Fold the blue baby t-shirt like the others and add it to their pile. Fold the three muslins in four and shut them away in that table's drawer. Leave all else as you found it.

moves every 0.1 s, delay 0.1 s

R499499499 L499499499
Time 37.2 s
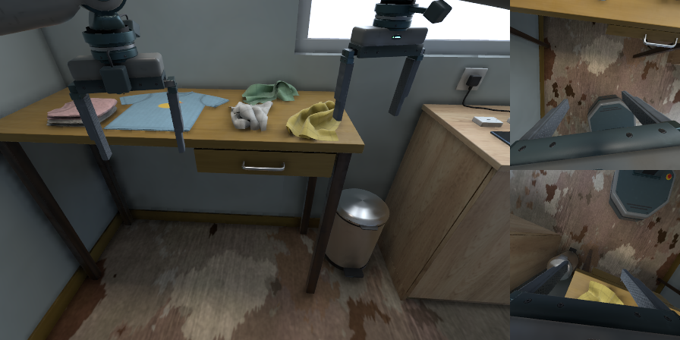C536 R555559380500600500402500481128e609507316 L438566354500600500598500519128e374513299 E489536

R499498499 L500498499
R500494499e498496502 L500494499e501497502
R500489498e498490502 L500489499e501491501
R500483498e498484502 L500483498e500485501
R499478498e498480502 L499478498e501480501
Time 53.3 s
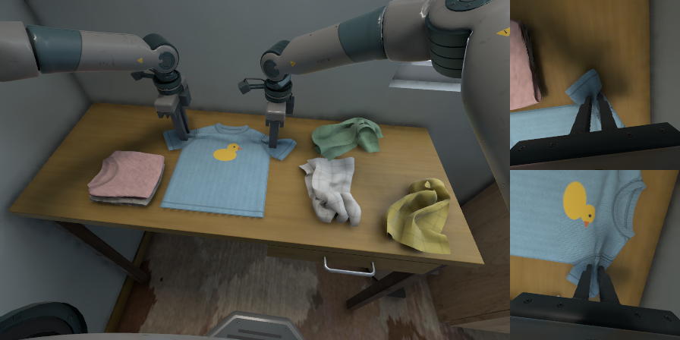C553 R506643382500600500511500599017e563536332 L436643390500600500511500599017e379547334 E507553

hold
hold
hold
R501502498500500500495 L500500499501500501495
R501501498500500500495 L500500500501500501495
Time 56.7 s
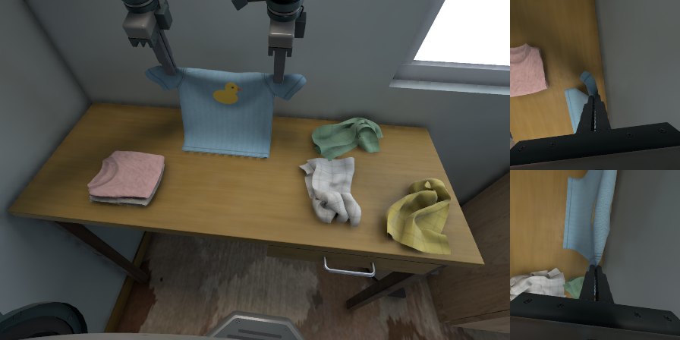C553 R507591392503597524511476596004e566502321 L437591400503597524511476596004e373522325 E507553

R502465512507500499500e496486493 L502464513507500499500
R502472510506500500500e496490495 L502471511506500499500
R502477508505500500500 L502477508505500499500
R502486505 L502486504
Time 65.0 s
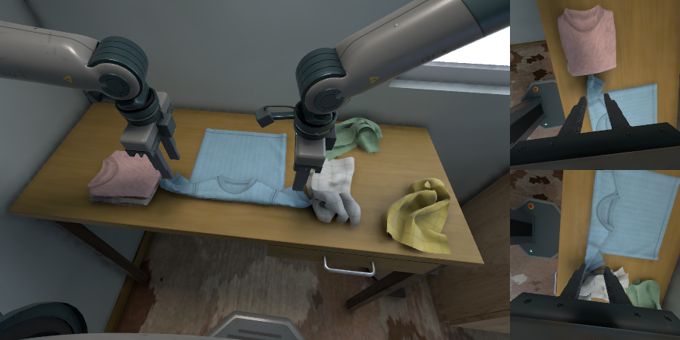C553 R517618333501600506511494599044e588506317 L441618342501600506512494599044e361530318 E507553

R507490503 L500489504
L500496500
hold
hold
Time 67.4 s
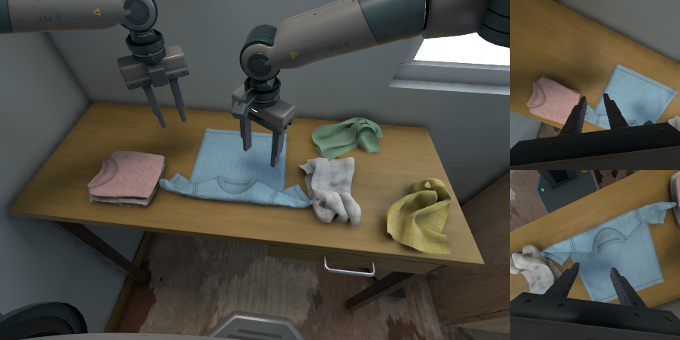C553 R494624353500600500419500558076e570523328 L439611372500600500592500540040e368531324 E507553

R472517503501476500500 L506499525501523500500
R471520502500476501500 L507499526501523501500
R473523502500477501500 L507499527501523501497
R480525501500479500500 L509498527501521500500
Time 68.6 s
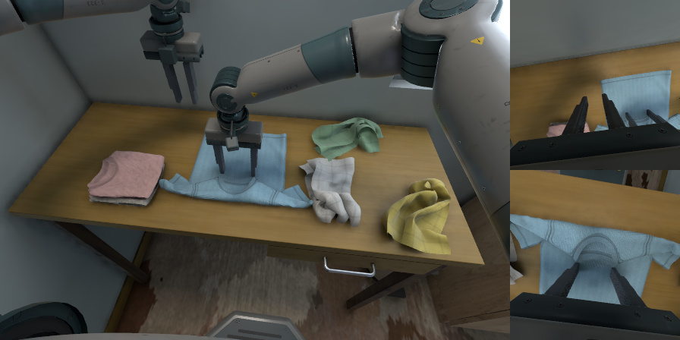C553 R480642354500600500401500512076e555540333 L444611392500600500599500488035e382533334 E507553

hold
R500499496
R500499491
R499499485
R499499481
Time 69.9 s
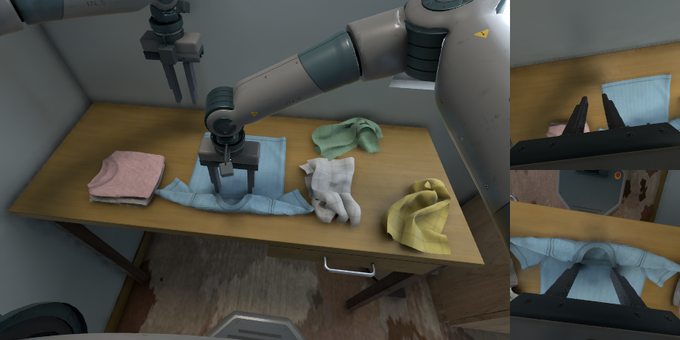C553 R478643337500600501401500512076e554537333 L444611392500600500599500488035e383533334 E507553

R498498473e492494499
R498498473e492495499
R498497473e495500500
R498497473e494500500
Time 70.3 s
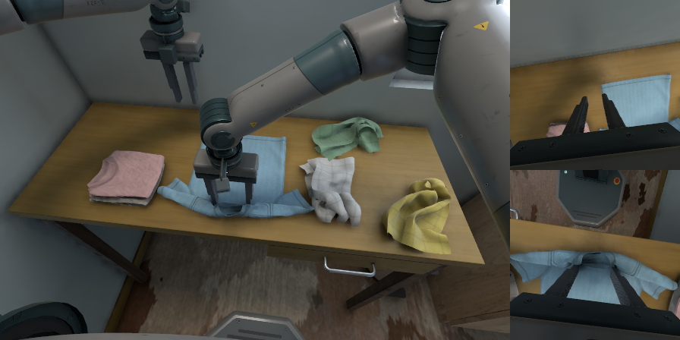C553 R477642328500600500401500512076e552534332 L445611392500600500599500488035e383533334 E507553

R498498474e493500500
R498498476
R499498480
R500497483500500500490
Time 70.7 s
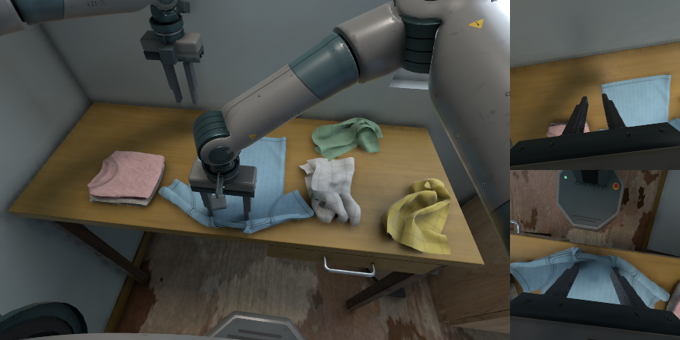C553 R476642320500600500401500512076e549534332 L445611392500600500599500488035e383533334 E507553

R502489486
R506479487500500500481
R512471490
R518467492500500500493
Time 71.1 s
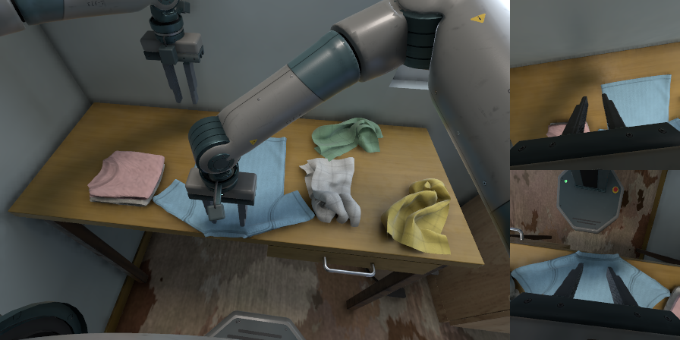C553 R476639315500600501401500512057e549532332 L445611392500600500599500488035e383533334 E507553

R526468496
R532470501499500500494
R539474506e544481491
R543478510499499500496e547483489
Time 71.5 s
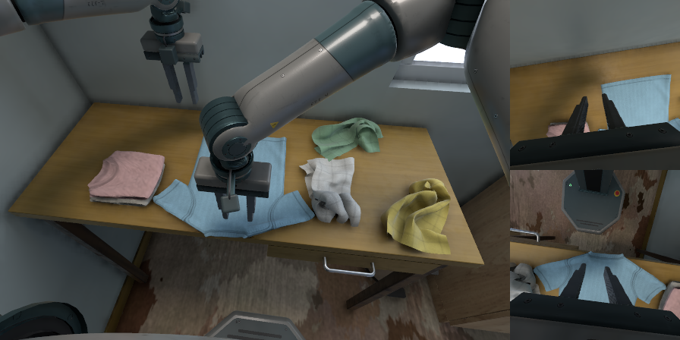C553 R484628314500600501401500512044e558524330 L445611392500600500599500488035e383533334 E507553

R543483513
R539488513500500499500
R527493509
R515497505
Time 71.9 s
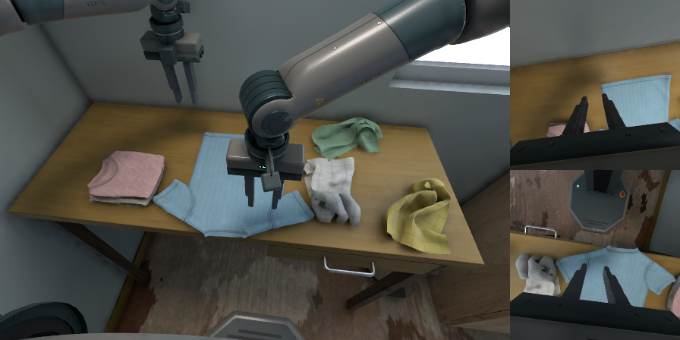C553 R497622318500600500401500511040e574518326 L444611392500600500599500488035e382533334 E507553

hold
hold
hold
hold
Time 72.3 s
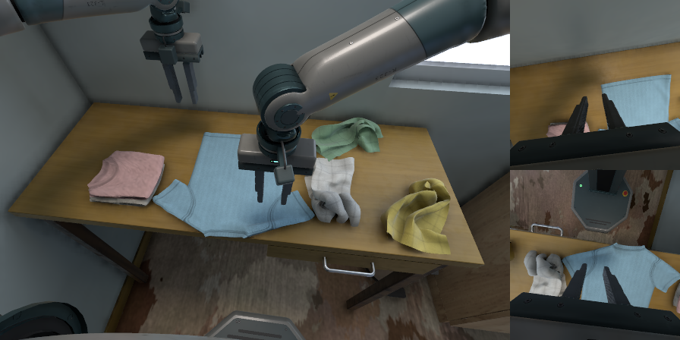C553 R501621319501600500401501511040e578518325 L444611392500600500599500488035e382533334 E507553

R503499499500498500500 L510499498
R505499500500496500500 L520499496
R509500502500494501500 L533500494e523498511
R511500503500492501497 L542500493500500501497e531497514
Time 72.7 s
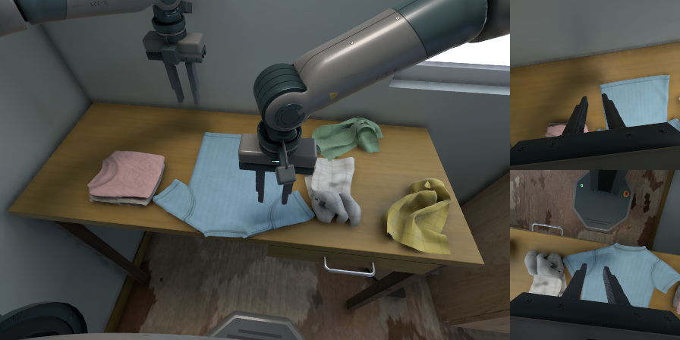C553 R502621320501600500400501509040e578518325 L447611392500600500599500488035e384533335 E507553

R513501504500491500500 L550502492e536497515
R514502504500490500500 L554503491500500500500
R514503505501489500500 L553506490
R514504504501488500500 L552507491
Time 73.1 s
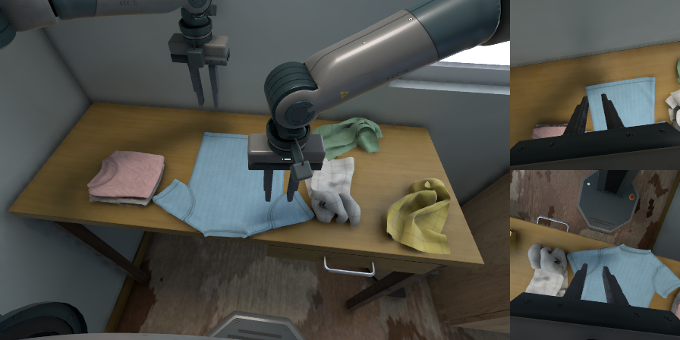C553 R505622321500600500400500499037e582519324 L462612390499600500599501488032e394532339 E507553

R513504504500488500500 L550509491
R513505504500489500497 L548510491
R513506504500489500497 L545512491
R512508504500489500500 L543513492
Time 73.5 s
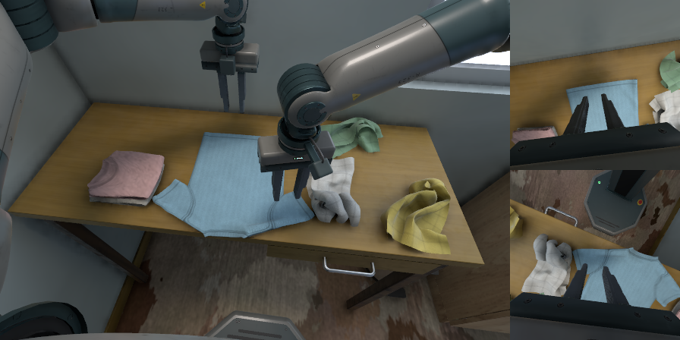C553 R510623323500600500401500485034e587521323 L479615387500600500599500489032e407534344 E507553

R511508504500488500500 L540514492e535507507
R511509504500488500500 L538515493
R510509504500488500500 L535517493
R510511504501489500500 L533519493
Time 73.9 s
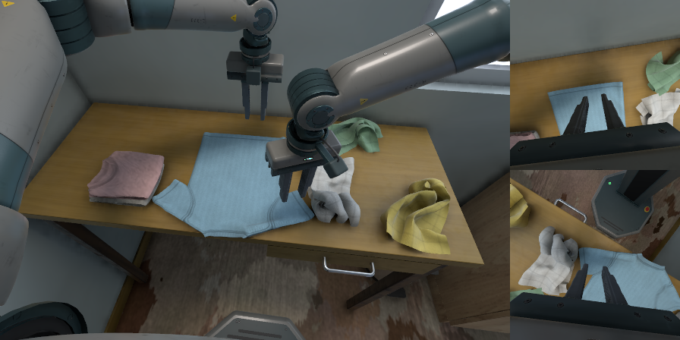C553 R514626325500600500404500472034e591524322 L493620385500600500599500488032e419536346 E507553

R509513504501490500500e504510500 L530522493
R508517504500491500500e503511501 L527525494
R507521504500492500500 L523530494
R507524503500493500500 L519532495
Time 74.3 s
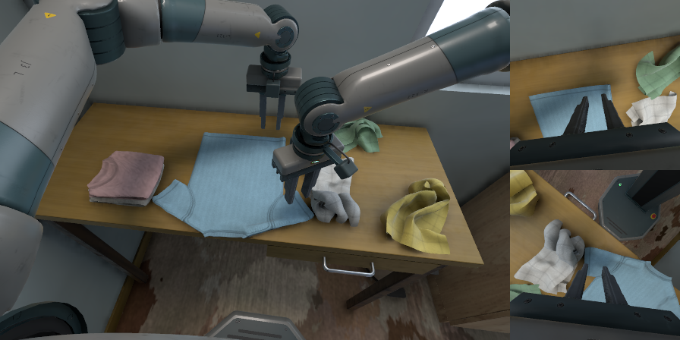C553 R517631326500600500408500460034e593527322 L504628383500600500599500488032e429541348 E507553

R506523502500494500500 L515530496
R504519501501496500500 L511524497
R502511500501497500500 L506515497
R500505499 L502506498
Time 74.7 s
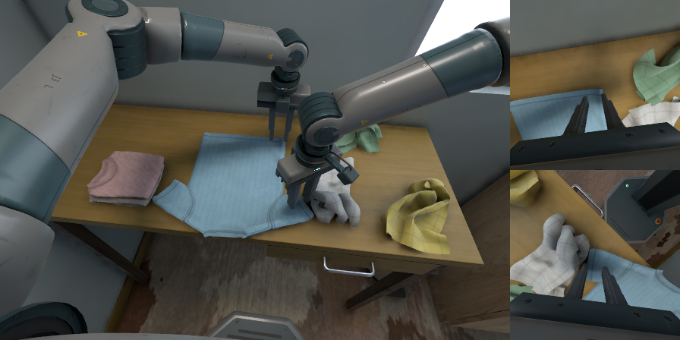C553 R519639328500600500412500453034e594532323 L510638382500600500599500488032e435548348 E507553

hold
hold
hold
hold
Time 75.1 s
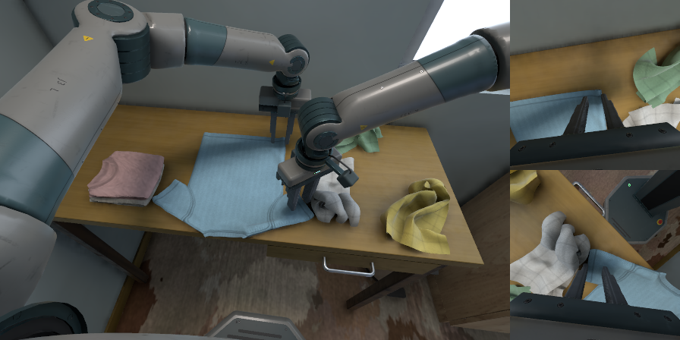C553 R519640328500600500412500452034e594534323 L511640382500600500599500488032e435549348 E507553

hold
R499499499 L499499499
R498499499 L498499499
hold
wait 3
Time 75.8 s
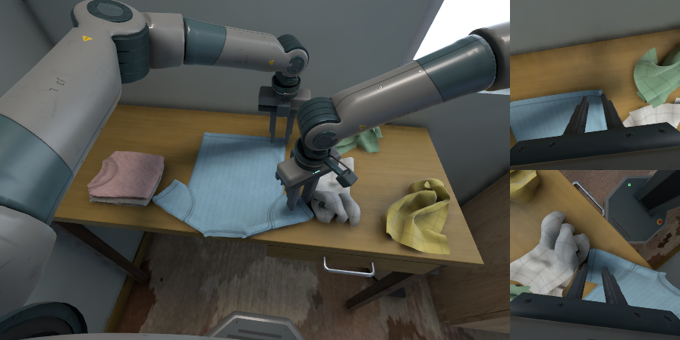C553 R519640328500600500412500452034e594534323 L510640382500600500599500488032e435549348 E507553

R499503499 L499503498
R498506498 L498506498
R497509498 L497509498
R497509498 L497509498
R498507498 L498506498
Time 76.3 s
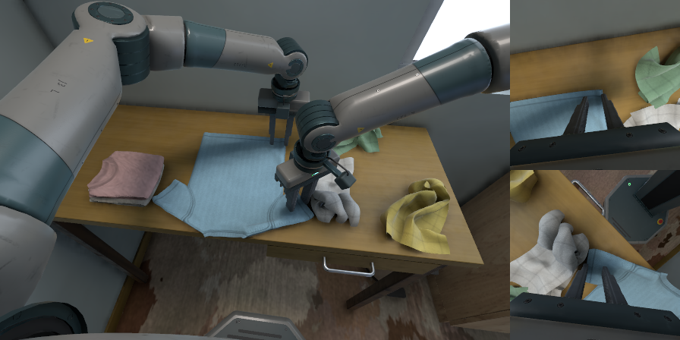C553 R518642328500600500412500452034e593535324 L510642381500600500599500488032e435550348 E507553

R499503498500500500490 L498503498500500500493
R498503498500500500490 L498501499
R497503498500500500490 L497501500500500500490
R497503498 L496501500
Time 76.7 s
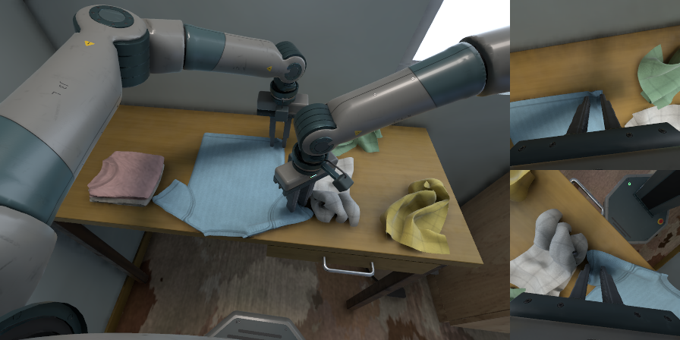C553 R518643328500600500412500452024e593536325 L509644381500600500599500488025e435551349 E507553

R496502497500500500492 L496501500500500500493
R496502497 L495501500
R496502497500500500496 L495501500500500500496
R496502497 L495500500
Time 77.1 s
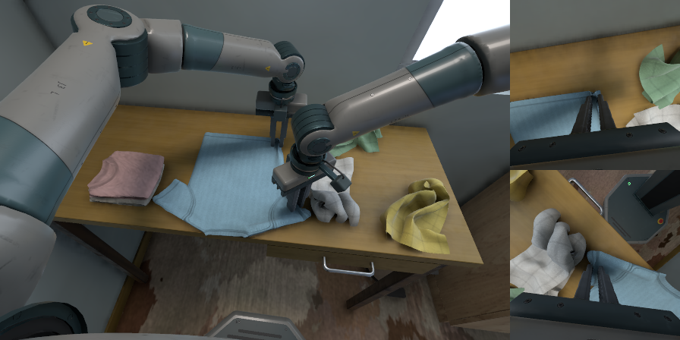C553 R517643327500600501412501452014e591536325 L508643382500600500599500488015e434551349 E507553

R496502497500500500494 L495500500500500500495
R495502496499500500495 L494500500500500500495
R495502496 L494500499
hold
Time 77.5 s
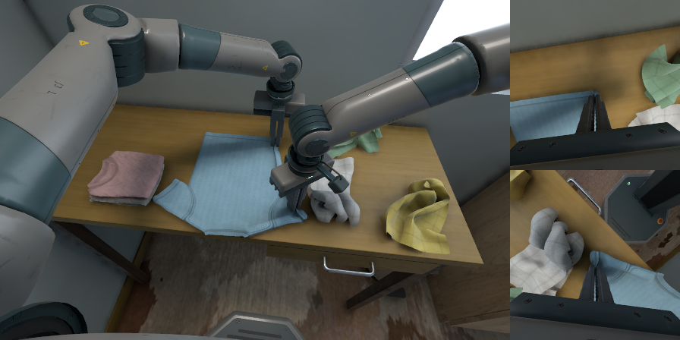C553 R516643327501600501412501452004e590536325 L507643382500600500599500488004e432551349 E507553

R497502497
hold
hold
hold
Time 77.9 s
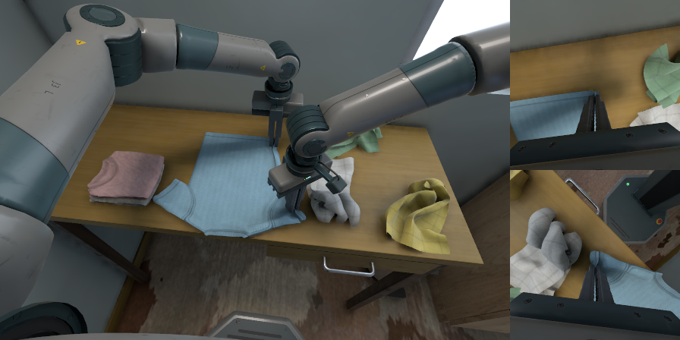C553 R515643326501600500412501452004e589536326 L506643382500600500599500488004e431550348 E507553

R498498498500502500500 L498498500500500499500
R498493498500504500500 L498495500500500498500
R496487499500506499500 L498491500500500496500
R494482499500508498500e491486501 L498487499500500495500
R492478499500509498500e488483501 L497485499499500494500
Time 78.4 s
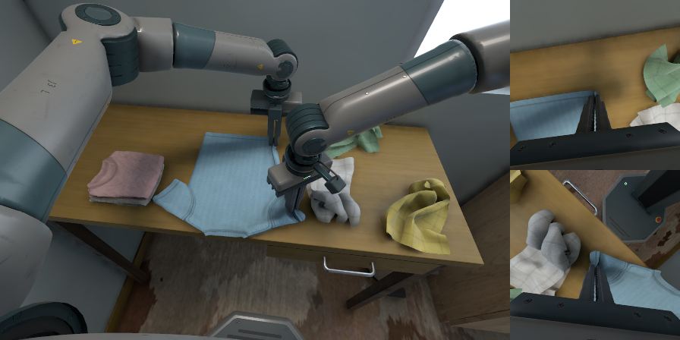C553 R515641326501600500410501456004e589535325 L506642382502600500599498488004e429550348 E507553

R490476500500511497500 L496484499499500493500
R487477501500513497500 L495485500499500492500
R485479501500514497500 L495486499499500491500
R481480501501517496500 L493486500498500488500
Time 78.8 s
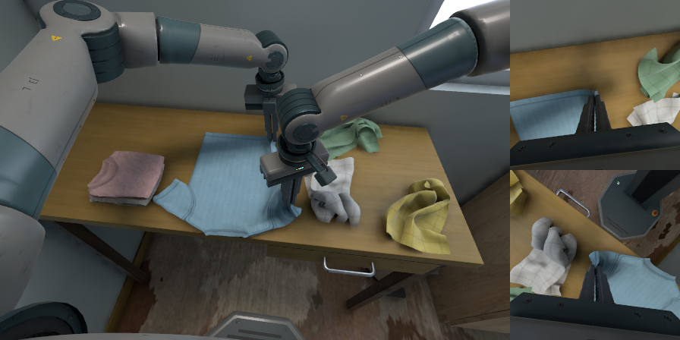C553 R511634326504600500406504467004e584529326 L505637382510600499599490488004e423549348 E507553

R478481501501519495500 L492486500498500486500
R473483501501521495500 L491488500498500484500
R470485502502521495500 L491489500498500483500
R470489502502521495500 L491491500498500483500
